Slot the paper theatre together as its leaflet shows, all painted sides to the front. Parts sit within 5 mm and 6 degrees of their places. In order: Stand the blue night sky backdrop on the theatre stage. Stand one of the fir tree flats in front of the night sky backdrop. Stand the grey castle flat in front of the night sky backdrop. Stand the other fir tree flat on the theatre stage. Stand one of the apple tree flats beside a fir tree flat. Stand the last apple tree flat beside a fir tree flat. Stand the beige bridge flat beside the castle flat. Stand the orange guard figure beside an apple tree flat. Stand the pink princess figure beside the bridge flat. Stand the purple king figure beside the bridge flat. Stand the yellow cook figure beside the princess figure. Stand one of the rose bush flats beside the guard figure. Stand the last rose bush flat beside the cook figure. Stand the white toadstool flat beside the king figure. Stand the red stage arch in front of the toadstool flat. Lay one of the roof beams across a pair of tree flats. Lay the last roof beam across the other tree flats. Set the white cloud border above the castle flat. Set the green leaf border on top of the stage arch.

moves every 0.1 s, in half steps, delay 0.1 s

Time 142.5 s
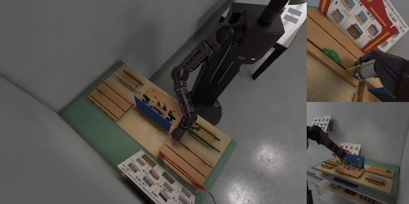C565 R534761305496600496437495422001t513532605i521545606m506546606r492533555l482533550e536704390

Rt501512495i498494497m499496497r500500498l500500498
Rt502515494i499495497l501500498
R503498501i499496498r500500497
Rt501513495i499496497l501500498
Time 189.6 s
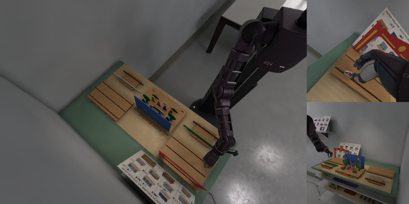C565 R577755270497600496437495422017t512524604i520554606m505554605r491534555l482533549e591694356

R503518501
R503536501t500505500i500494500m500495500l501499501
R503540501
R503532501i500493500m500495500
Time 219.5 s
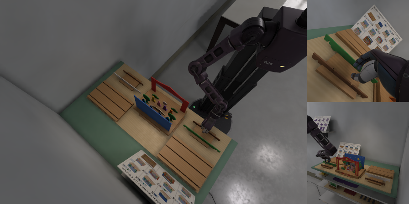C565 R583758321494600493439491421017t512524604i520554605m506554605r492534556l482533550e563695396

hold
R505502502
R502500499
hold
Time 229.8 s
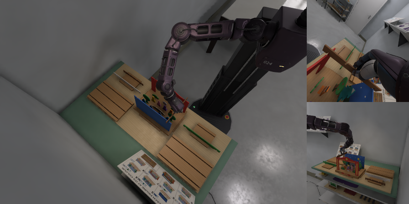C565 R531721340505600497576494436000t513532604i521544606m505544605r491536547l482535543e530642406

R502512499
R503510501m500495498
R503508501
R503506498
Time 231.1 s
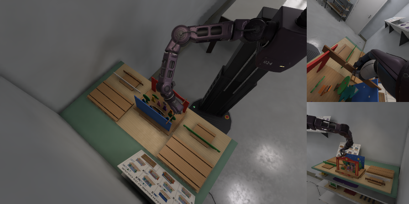C565 R531725340505600497576494436000t512532604i521544606m505545606r491536547l482535543e530644404

Rt500496500i500505500m500504500
Rt500492500i500512500m500510500r500500501l500500501
Ri499510500m500508500r500498505l501498503
Rt500497500i499505499r500499503l500499503
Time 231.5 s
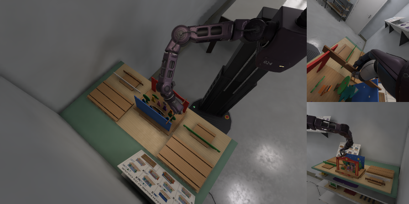C565 R531725340505600497576494436013t512526605i521552606m505551606r491536548l482535544e530644404

Rr500498505l501498504
Rm501500500r500499504l500499503
Rl500499503
R502498499
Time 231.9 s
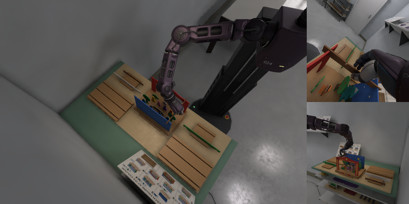C565 R531725340505600497576494436017t512524604i520554605m505554606r491534554l482533548e530644404

R502496499r500500501
R502488499l501500501
R503474501
R503460501
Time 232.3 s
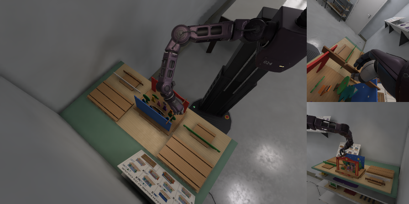C565 R531723340505600497576494436017t512524604i520554605m506554606r491534555l482533550e530643405

R504450500
R502454499
R502466499
R502478499
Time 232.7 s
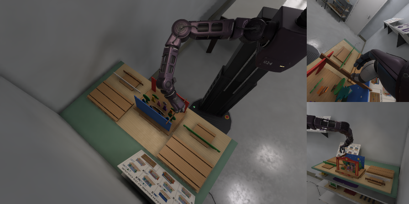C565 R531714340504600496576494436017t512524604i520554605m506554606r491534555l482533550e529639408

hold
hold
hold
B499498500
B495493500
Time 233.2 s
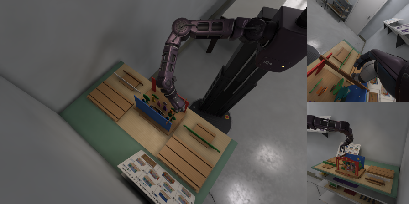C565 R531713340505600497576494436017t512524604i520554605m506554606r491534555l482533550e529639409

B490485500
B485477500
B480469500
B475462500
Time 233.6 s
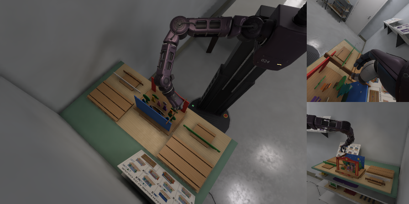C565 R526713346505600497576494436017t512524604i520554605m506554606r491534555l482533550e523639417

B471456500
B469452501
B467448501
B465446500
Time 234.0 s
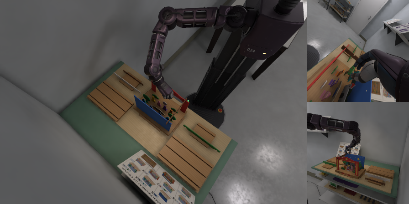C565 R512713365505600497576494436017t512524604i520554605m506554606r491534555l482533550e508639436

B464446500
B464446500
B465447500
B467449500
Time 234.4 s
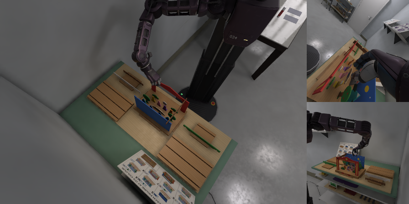C565 R494713387505600497576494436017t512524604i520554605m506554606r491534555l482533550e491639458

B469452500
B472458501
B476464501
B481471500
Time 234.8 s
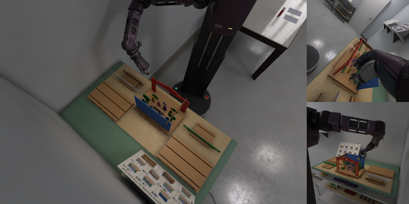C565 R480713406505600496576494436017t512524604i520554605m506554606r491534555l482533550e477639475

B486478500
B491485500
hold
hold
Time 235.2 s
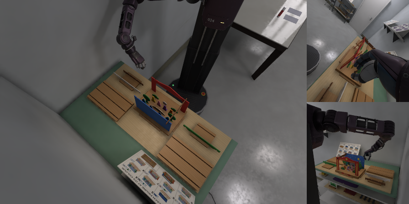C565 R474713414505600496576494436017t512524604i520554605m506554606r491534555l482533550e472639482

hold
hold
hold
hold
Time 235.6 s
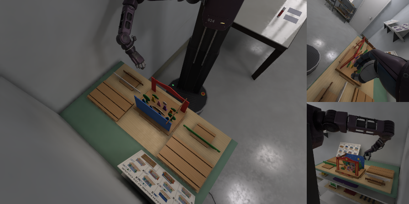C565 R474713412504600497576494436017t512524604i520554605m506554606r491534555l482533550e472639481

R501504502
R503516498e500516500
R505532497e500534500
R503542498e500546500
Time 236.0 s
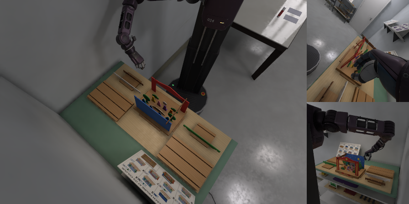C565 R474715413505600497576494436017t512524604i520554605m506554606r491534555l482533550e472642481

R500540500e501546502
R500532500e501536502
hold
hold
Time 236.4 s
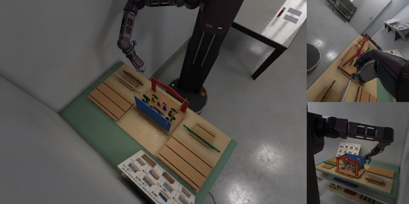C565 R474723413505600497576494436017t512524604i520554605m506554606r491534555l482533550e472649481

hold
hold
hold
R503486501
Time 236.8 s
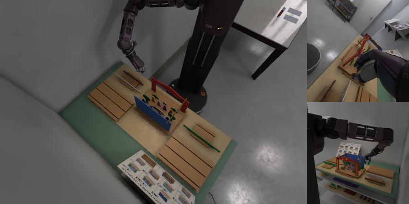C565 R474723413505600497576494436017t512524604i520554605m506554606r491534555l482533550e472649481

R503472501
R503460501
R503458501
R503464498
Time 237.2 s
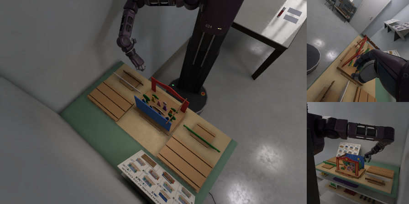C565 R474716413505600497576494436017t512524604i520554605m506554606r491534555l482533550e472646484

R502474499
R502488499
hold
hold
